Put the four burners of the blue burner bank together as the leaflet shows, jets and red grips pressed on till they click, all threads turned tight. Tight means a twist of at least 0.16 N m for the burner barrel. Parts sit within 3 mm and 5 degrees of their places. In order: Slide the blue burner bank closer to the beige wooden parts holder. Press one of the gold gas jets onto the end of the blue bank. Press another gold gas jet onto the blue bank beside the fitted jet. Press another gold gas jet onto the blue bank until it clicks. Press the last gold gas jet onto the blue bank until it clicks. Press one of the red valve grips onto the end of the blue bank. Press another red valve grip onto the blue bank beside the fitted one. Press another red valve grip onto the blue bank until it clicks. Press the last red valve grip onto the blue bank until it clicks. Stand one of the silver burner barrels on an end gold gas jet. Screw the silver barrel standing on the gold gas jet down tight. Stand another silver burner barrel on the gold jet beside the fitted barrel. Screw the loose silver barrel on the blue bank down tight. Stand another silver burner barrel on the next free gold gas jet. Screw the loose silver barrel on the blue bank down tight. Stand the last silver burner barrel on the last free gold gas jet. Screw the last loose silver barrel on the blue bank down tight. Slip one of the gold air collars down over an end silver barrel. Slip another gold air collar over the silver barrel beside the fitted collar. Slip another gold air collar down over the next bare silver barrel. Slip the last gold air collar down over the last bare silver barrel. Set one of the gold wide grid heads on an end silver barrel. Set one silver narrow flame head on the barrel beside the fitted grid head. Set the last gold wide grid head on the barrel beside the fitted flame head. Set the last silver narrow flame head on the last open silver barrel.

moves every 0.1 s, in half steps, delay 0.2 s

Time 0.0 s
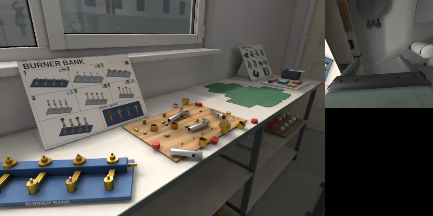C521 R587507273500600500567500426110e633411341

hold
B503500495
B509500482
B518500465
B526501450
B532502440
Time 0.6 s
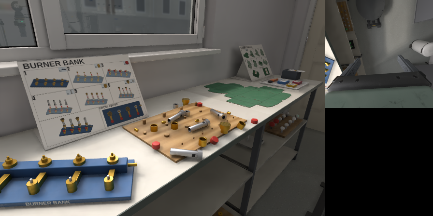C521 R579507275500600500563500422110e629411340

B534503436
B533505437
B530506443
B524505453
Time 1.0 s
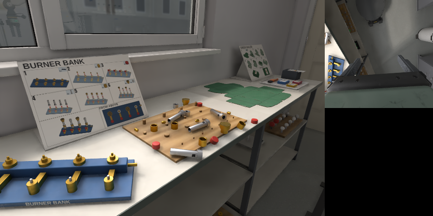C521 R552507281500600500547500412110e614411336

B516504468
B506503485
hold
hold
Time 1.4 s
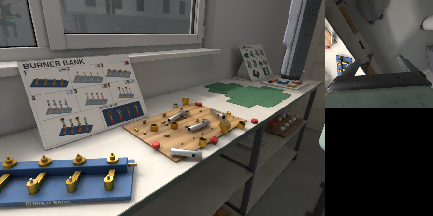C521 R539507285500600500538500407110e607411333

hold
hold
hold
hold
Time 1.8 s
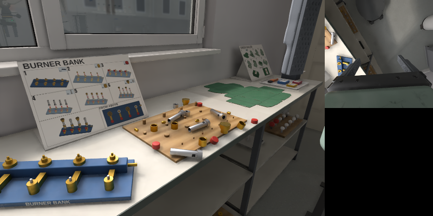C521 R540507285500600500538500407110e607411334

R492490506
R476482516499502503460
R444484536498506505460
R415492554498508505460
R399500563497508508479
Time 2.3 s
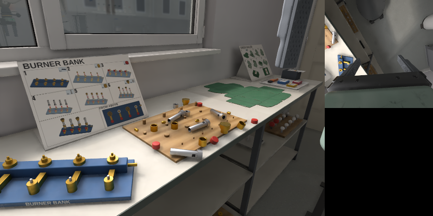C521 R536504288499600499537500407092e606411334

R395506568497508508500
R395510568498508510500
R393514568496508511500
R397518567496510511500
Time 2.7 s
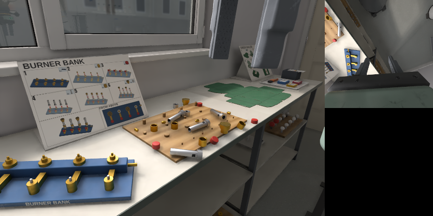C521 R514504302493600498531500405056e594415336

R395522568498510510500
R397526567500508509500
R398530566498508510500
R398536566498508510500
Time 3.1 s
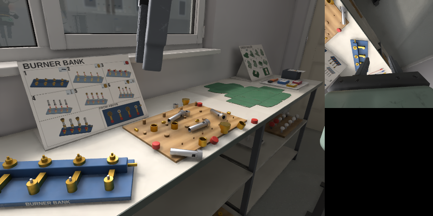C521 R490509317486599496524500403056e580422339

R399542563498510510500
R401548562498510510500
R405554561498508510500
R408564559500506509500
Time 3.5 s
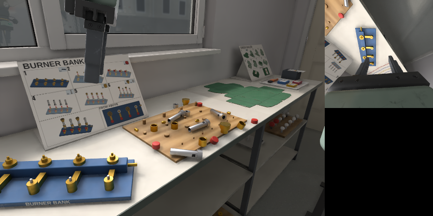C521 R468517332480598496517500402056e563434343

R415574554500508509500
R420584547500508509500
R429592542499506507500
R444604536499504507500
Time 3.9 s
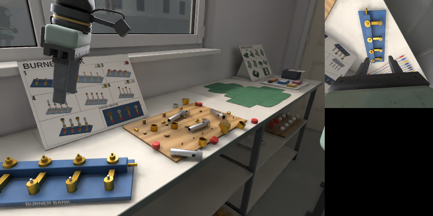C521 R448532345474596497511500401056e548452348

R457608527
R472598516499502503500
R486586507499502503500
R494558501
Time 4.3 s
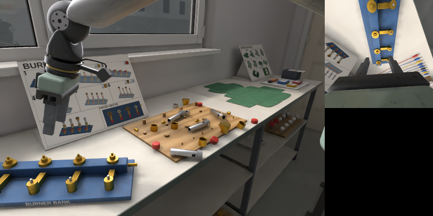C521 R437555353470595497509500400056e539472351

R497534499
R499516498
hold
hold
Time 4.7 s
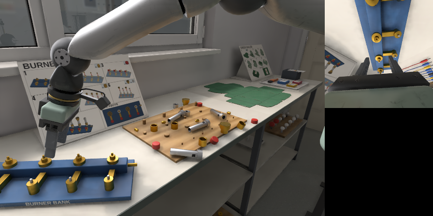C521 R435566353469595497508500400056e537477351

hold
hold
R505508502
R508520503
R506536504
